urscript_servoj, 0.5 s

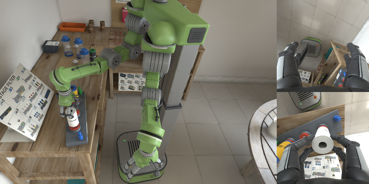R joints -37 17 65 21 46 -129 12, 501 121 186, 0 0 -100, 32 95 0, 39, tips 18 -28 146, 18 27 146, -18 28 146, -18 -29 146. L joints 73 -43 96 65 105 165 -136, 180 511 221, 0 0 -100, 98 20 0, 126, tips 18 74 147, 18 -74 147, -18 -74 147, -18 74 147. Torso joints 831. Base. Camera 324 814 965, -20 -70 -68, -98 21 8
servoj([-0.6478, 0.2934, 1.1311, 0.3652, 0.8032, -2.2429, 0.2028]) # right
rq_move(175) # right
set_thumb([0.018, -0.028, 0.146]) # right
set_index([0.018, 0.027, 0.146]) # right
set_middle([-0.018, 0.028, 0.146]) # right
set_ring([-0.018, -0.029, 0.146]) # right
servoj([1.2667, -0.7504, 1.6758, 1.1374, 1.8319, 2.8783, -2.3810]) # left
rq_move(0) # left
set_thumb([0.018, 0.074, 0.147]) # left
set_index([0.018, -0.074, 0.147]) # left
set_middle([-0.018, -0.074, 0.147]) # left
set_ring([-0.018, 0.074, 0.147]) # left
set_torso([0.831])
set_base([0.000, 0.000, 0.0000])

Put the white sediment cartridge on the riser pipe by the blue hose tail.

servoj([-0.6481, 0.2820, 1.0806, 0.3899, 0.7634, -2.1801, 0.1639]) # right
rq_move(206) # right
set_thumb([0.019, -0.017, 0.143]) # right
set_index([0.019, 0.010, 0.141]) # right
set_middle([-0.017, 0.011, 0.142]) # right
set_ring([-0.017, -0.010, 0.141]) # right
set_base([0.000, 0.000, 0.0003])
